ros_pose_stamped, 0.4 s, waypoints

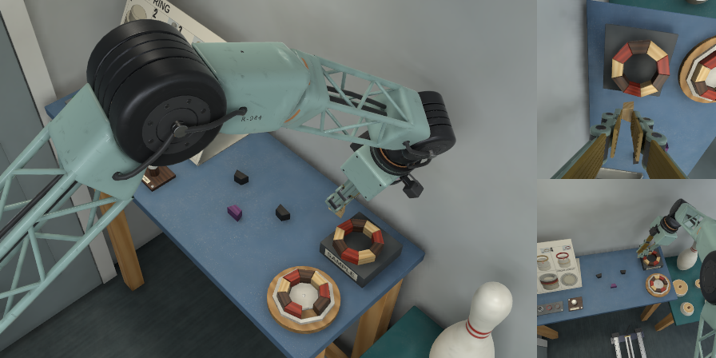R 928 -84 114, 1 42 -91, -100 0 -1, 18. Base. Camera 279 -566 1069, 45 49 -75, 74 -68 0
pose: {position: {x: 0.9277, y: -0.0837, z: 0.1135}, orientation: {x: -0.691, y: 0.690, z: 0.147, w: 0.155}}
gripper: {position: 0.0180}
base: {forward: 0.0000, left: 0.0000, turn_left: 0.000}

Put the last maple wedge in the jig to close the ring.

pose: {position: {x: 0.8365, y: -0.1348, z: 0.1180}, orientation: {x: -0.827, y: 0.520, z: 0.184, w: 0.112}}
gripper: {position: 0.0135}
base: {forward: 0.0002, left: 0.0000, turn_left: 0.000}
